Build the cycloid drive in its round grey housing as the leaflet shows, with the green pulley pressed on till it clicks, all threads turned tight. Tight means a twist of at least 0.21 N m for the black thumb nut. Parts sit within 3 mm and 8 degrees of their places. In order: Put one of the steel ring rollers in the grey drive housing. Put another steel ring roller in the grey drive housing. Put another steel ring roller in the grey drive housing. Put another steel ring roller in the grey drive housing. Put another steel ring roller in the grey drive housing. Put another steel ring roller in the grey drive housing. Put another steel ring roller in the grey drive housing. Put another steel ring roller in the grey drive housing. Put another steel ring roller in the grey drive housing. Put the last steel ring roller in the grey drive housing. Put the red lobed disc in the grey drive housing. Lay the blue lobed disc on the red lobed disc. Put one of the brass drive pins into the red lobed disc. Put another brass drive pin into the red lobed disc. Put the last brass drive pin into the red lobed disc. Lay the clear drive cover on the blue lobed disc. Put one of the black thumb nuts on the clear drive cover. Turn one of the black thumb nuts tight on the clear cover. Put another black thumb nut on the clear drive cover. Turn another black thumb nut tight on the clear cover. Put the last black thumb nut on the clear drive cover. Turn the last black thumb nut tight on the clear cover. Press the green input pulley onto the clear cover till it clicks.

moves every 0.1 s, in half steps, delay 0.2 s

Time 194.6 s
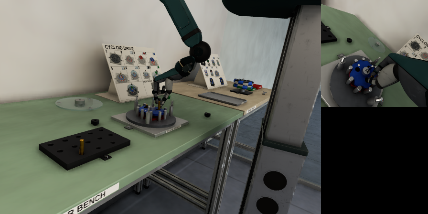C516 R504556458494600493410498544000t515538624i516558625m507545563e490429468

R502512500
R500508500
Rt500506498i501494498
Rt500504499
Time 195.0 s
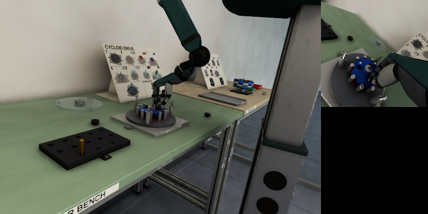C516 R504560458494600493410498544000t516540623i516556625m507545563e491433468

Rt500501499i500498499
Rt500502499m500500501
Rt500501500i500499500
Rt499500500i500501500m500500499
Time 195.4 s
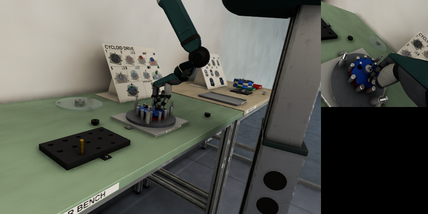C516 R504561458494600493410498544000t516539624i516558625m507545563e491433467

Rt500498500i500502500m500500499
Rt500497500i500503500
hold
hold
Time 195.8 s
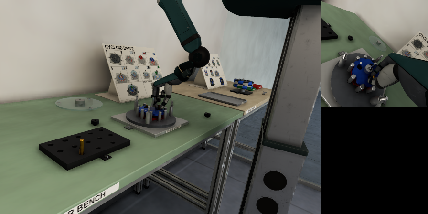C516 R504561458494600493410498544000t515537624i516560625m507545563e491433467

Rt500497500m500499505
Rt500496500m500499504
R500500502m500499508
Ri500501500
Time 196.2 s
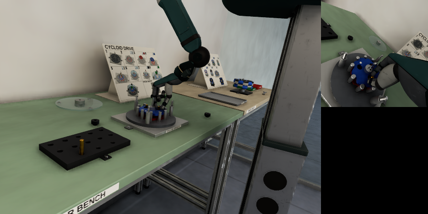C516 R504561458494600493410498544003t515534624i516562625m507544565e491433467

R499500504m500501504
R499500504500502500500i499501500m500500502
Rm500500502
hold
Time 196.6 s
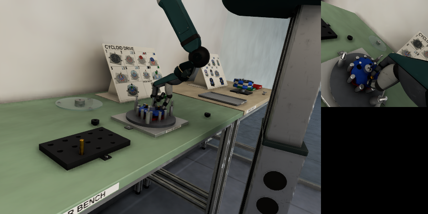C516 R504561458494600493410498544006t515532624i516563625m507544572e491433468

Rm499500502
hold
R500496500t500498501i500501500
R500484500
R500468498
R508446487500494500500
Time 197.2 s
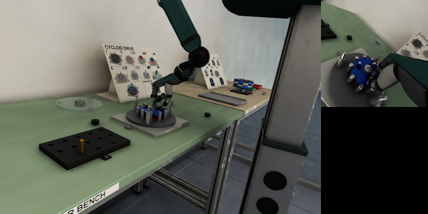C516 R504560458494600493410498545007t515531624i515563625m506543574e491433468

R518430474502488498500
R527448453504478499500
R527476437504470499500
R512496431504466499500
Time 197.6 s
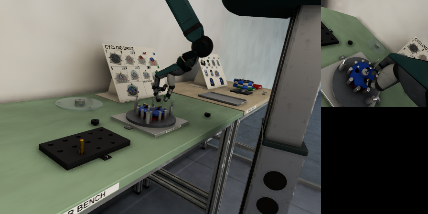C516 R505549456495600494409498541009t515530625i515564625m506543575e490424466

R489506430502464498500
R473510430502466500500
R464510426502466500500
R456510421500466500500
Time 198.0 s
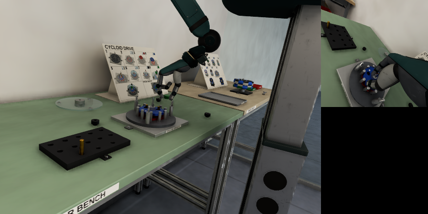C516 R508547442498600496402498517009t515530625i515564625m506543575e486424449

R449512416502466500500
R443512415502468500500
R439512413500472500500
R439512415500474500500
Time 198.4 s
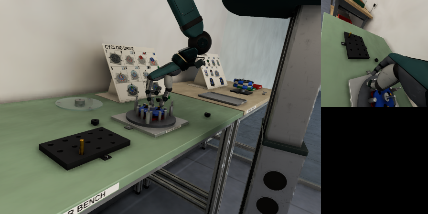C516 R499550426498600497400498492009t515530625i515564625m506543575e486420429

R439512417502476500500
R437512417500480500500
R437514417500482500500
R437512417500484500500
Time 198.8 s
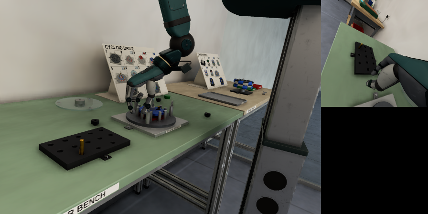C516 R487552410499600498404498474009t515530625i515564625m506543575e490416414

R437512417500484500500
R437512417500486502500
R439514419500486502500
R444518426502488500500
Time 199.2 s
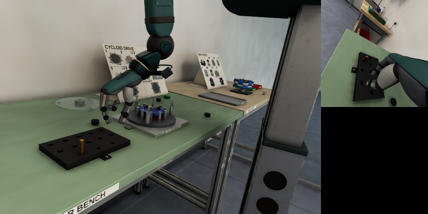C516 R471556390499600499408499460009t515530625i515564625m506543575e493415404

R450520435500490500500
R471524462
R490526486
R500518500
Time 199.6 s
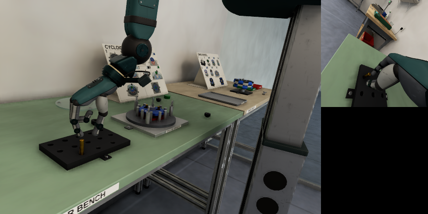C516 R459560374499600500412499452009t515530625i515564625m506543575e496420398

hold
hold
R500500500
hold
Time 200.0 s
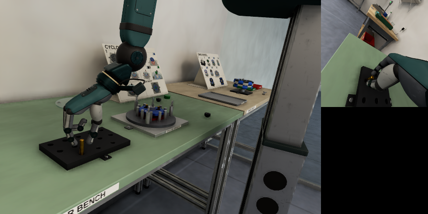C516 R458563372499600499413499452009t515530625i515564625m506543575e496425398

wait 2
Rt500507500i500495500
hold
Rt500507499i500495500
Rt500506499i501495500
Rt500502500i500498500
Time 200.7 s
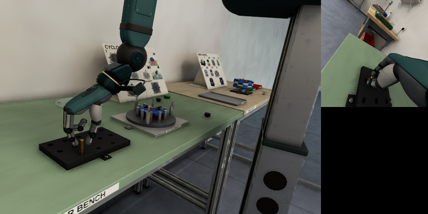C516 R458564372499600499413498452002t515534625i516560625m506543575e496425398

Rt500504499i500496499m500500499
Rt501508497i501492497m501500497
Rt501510496i502491496
Rt501511497i502490497m500500497
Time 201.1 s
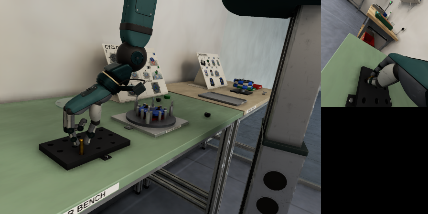C516 R458563372499600499413498452000t515536625i516559626m506543575e496425398

Rm500500497
Ri501490497m500500497
Ri501489496m500500497
Rm500500497
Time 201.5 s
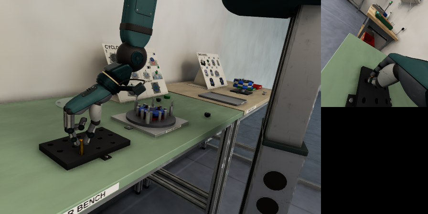C516 R458564372499600499413498452000t515538624i516558626m506544571e496425398

R500492500t501511496m500500497
R500478500m500500497
R504466517500502500500
R510460548500508500500m500500497
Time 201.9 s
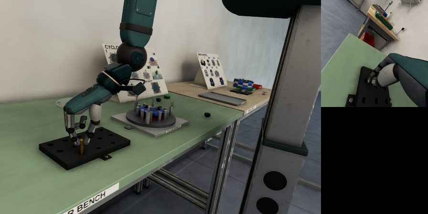C516 R458563372499600499413498452000t515538625i516557625m507544567e496424398

R514464577500514500500
R519476594500516500500
R525484598500518500500m500501499
R529484599500520500500
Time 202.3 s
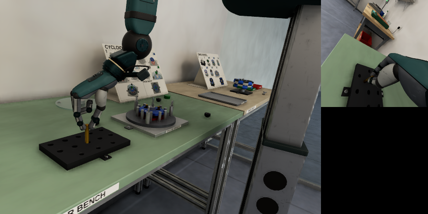C516 R459555381498600499410498457000t515538624i516557626m507544564e494416402

R533486599500520498500
R539486600500520498500
R543486599500522500500
R549488596500522500500
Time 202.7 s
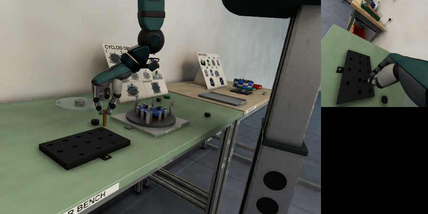C516 R466552402498600499405498470000t515538624i516557625m507545563e490411414

R556490591502522500500
R558490589502522500500
R563490587500524500500
R565490586500526498500
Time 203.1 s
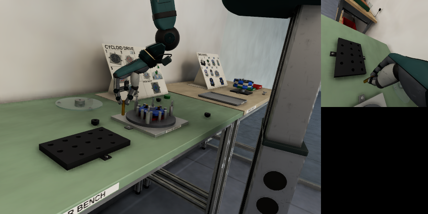C516 R476549422498600499401498486000t515538624i516557625m507545563e487410427

R563494583500528500500
R560500579500528500500
R546510561502522500500
R525522536502512500500
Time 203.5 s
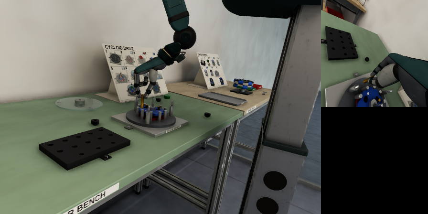C516 R490547440498600500400498506000t515538624i516557625m507545563e486413444

R510524514
R501512504
hold
R500500502
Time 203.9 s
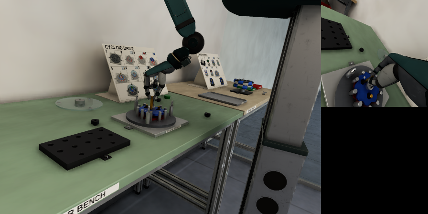C516 R496550448498600500401498517000t515538624i516557625m507545563e487420454

hold
hold
hold
R500504500
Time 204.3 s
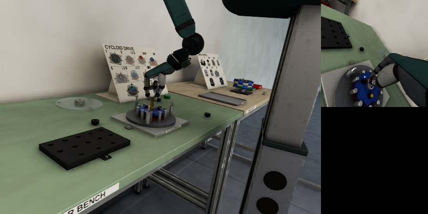C516 R496551448498600501401498517000t515538624i516557625m507545563e487420454

R500508500
R500512500
R500516500t502511496
R500522500
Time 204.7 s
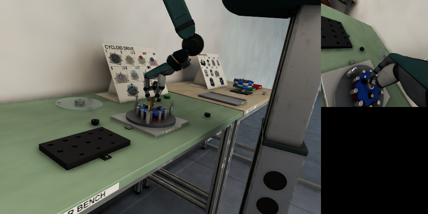C516 R496552448498600501401498517000t515538624i516557625m507545563e487421454

R500524500
R500526500
R500524500
R502518500
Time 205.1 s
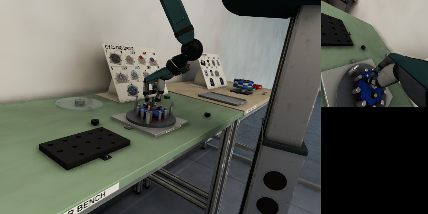C516 R496556448498600501401498517000t515538624i516557625m507545563e487425454

R502512500
R500508500
hold
hold
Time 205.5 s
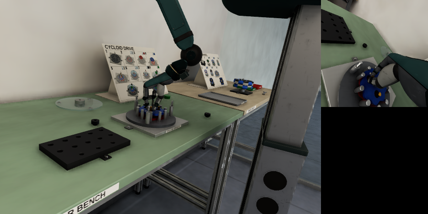C516 R496560448498600501401498517000t515538624i516557625m507545563e487429454

hold
Rt502510497
R500498500t501505499i501495499
Rt500499500i500501500
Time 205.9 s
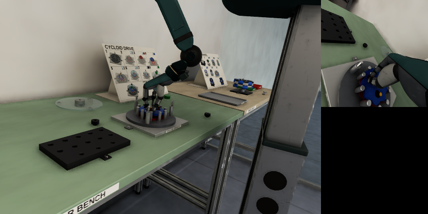C516 R496561448498600501401498517000t515538624i516557625m507545563e487430454

R500498500t500498500i500502500
R500494500t500500499i500500499
R500482500t500499500i500501500
R494472501t500495500i499505500m500500501
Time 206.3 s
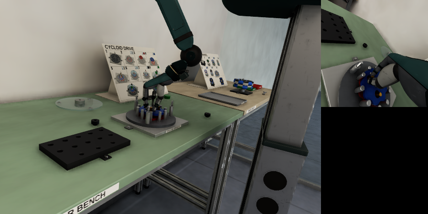C516 R496560448498600501401498517001t515536625i516559626m507545563e487430454

R464474509502498500500t500483500i499517500m500500502
R431482517504496499500t500477500i499522500m500499507
R410490524506494499500i500517500m500499505
R401496527508492499500m500500506
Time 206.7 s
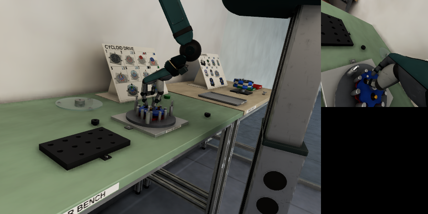C516 R495556448498600501401498516005t515533624i516562625m507545563e487424454

R401500531508494501500m500500506
R403502533506496501500
R404506535506496499500t500499500
R404506539508494499500
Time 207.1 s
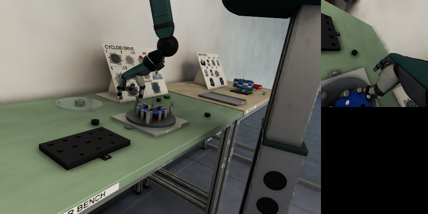C516 R475555454498600506401498511035t515513624i515582626m507544570e487416455

R405506543508496501500
R409508546506498501500
R412512550506498501500
R414514553506498501500
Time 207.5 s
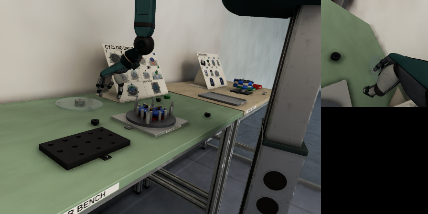C516 R451556463498599511400497507037t515511624i515582626m507544574e488416457

R416516555506498501500
R417516557506498501500
R419516558506498501500
R426516552506498501500
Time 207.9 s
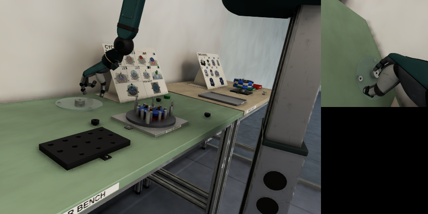C516 R432560474499599516400498506037t515511624i515582626m507544574e488424461

R453520534
R480524515
R495516505
R500506500
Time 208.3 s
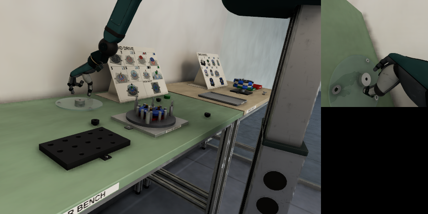C516 R418563484499598519400498505037t515511624i515582626m507544574e490436464

hold
R500502500500500500500
hold
hold
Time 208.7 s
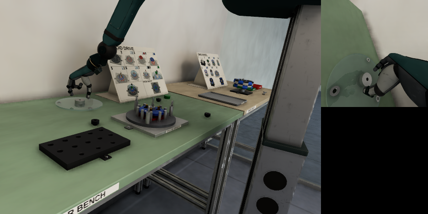C516 R416566485499598519400497505037t515511624i515582626m507544574e490439464

hold
R502510500t500501500i500499500
R502522500502498500500
R502528500
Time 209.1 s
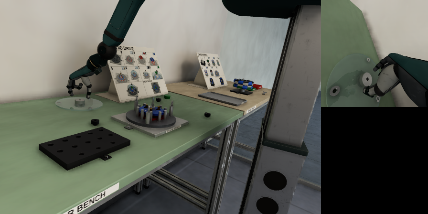C516 R416566485499598519400498505037t515511624i515582626m507544574e490439464

R502524500t500505500i500495500
R502514498
Rt500505500i500495500
R500500500t500504500i500495500
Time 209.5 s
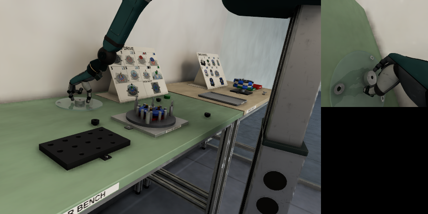C516 R417571485499598520400498504032t515514624i515579626m507544574e491445463

Rt500504500i500495500
Rt500504500i500499500
Rt500504500
Rt500502499i500495499
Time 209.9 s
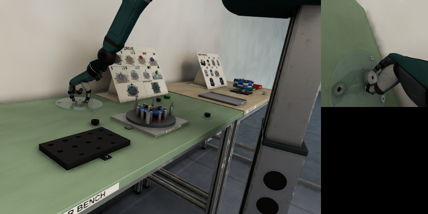C516 R417571485498598520400497504025t515518624i515574626m507544574e492445463

Rt500507499i501488498m500500498
Rt501513497i502483496m500500497
Rt501515497i502484496m500500497
R502494502494508501500t501516497i502484497m500500497
R501486506488516502500m500500497
R503476510479530503500m500500497
R506470515471542506500m500500497
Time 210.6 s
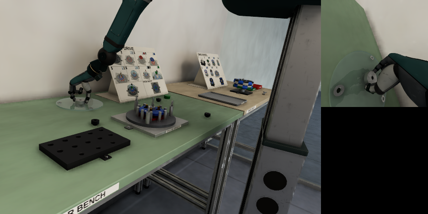C516 R417571485499598519400497507023t515520624i515571625m507544571e492445464

R508466517466548509500
R508468515468548514500m500500497
R507480511474540513500
R505494507481530509500m500500497
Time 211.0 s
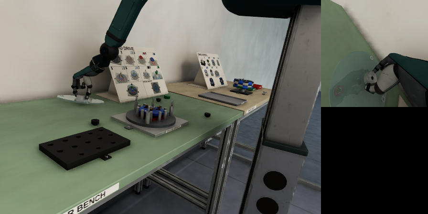C516 R418567487498600502405497530023t515520624i516571626m507544567e491439466

R498514498489514507500
R493534489
R494538487500498500500m500501499
R495532491t501512498i501489497
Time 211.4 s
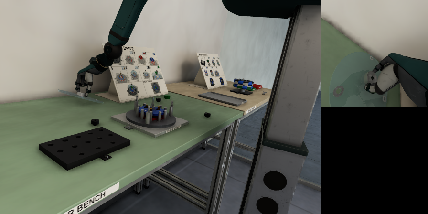C516 R418564488488598486417497555023t515520624i516571626m507544564e491438468

R497518495t500504499i500496499
R498504498t500499500i500501500m500499501
R500498498t500497500i500503500
R500496498502498500500t500495500i500505500
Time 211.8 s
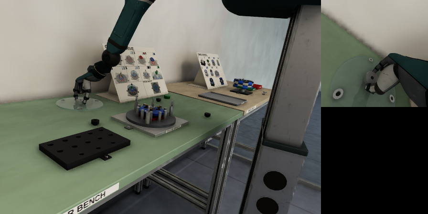C516 R417572486488598485416498554023t515520624i515571625m507545563e493446466

R500496498505492497500t500490500i500511500m500499505
R498498498511484493500t500494500i500508500m500500506
R497498495522470489500m500500506
R497498495530458486500t500501500m499500506
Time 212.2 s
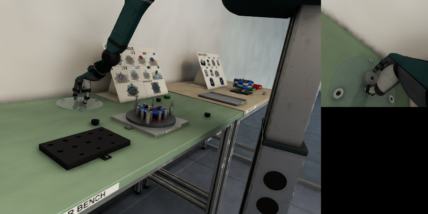C516 R417571486489598487415497552032t515514624i515578626m507543565e492445466

R499498494534452489500
R499498494534454491500
R501498496525466493500
R501498496517478496500
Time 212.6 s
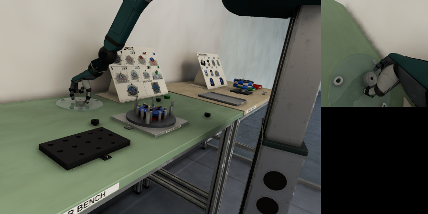C516 R417571485498600505403497525036t515511624i515583625m506543573e492445465

R500498498508488499500
Rm500501501
R500500500
hold
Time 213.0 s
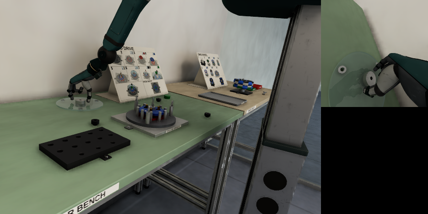C516 R417570485499598519400498506036t515512624i515583625m506543574e491444464

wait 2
R502504500t500503500i500497500
R504508501502498500500t501507500i501493500m500500498
R502508500t500505500i500495500m501500500
Rt500504500i500495500
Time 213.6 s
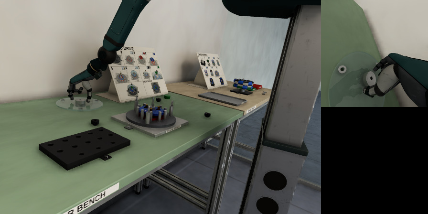C516 R417570485499598519400498506037t515512624i515583625m506544574e491444464

Rt500503500i500495500m500500501
Rt500503500i500495500
Rt500504500i500495500
Rt500504500i499500500
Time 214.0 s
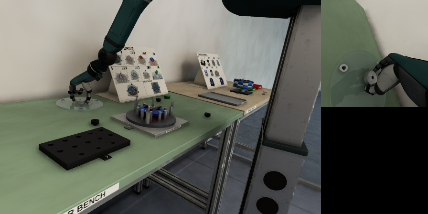C516 R417572485498598520400497505026t515518624i515575626m507544574e492445463

Rt500502499i500496499
Rt501508499i501490498m500500498
Rt501513498i502484497m500500497
R502498500498502500500t501515497i502484496m500500497
R502494502494508501500t501516497i502483496m500500497
R503486505488516502500m500500497
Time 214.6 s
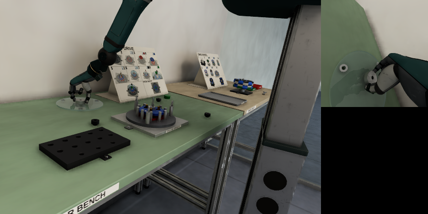C516 R417572485499598520400498505023t515520624i516572625m506544572e492445463

R505476511479530505500m500500497
R506468515471542508500m500500497
R508468517466550511500
R508468517466550513500m500500497
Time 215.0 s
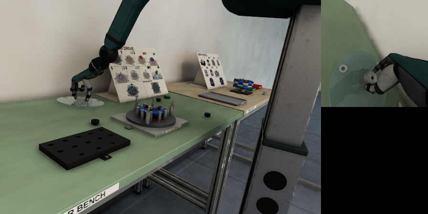C516 R418569486499599511402497518023t515520624i516571625m506544569e491442465

R509478511472540512500
R505492507480530511500m500500497
R499516496489514507500
R491534489
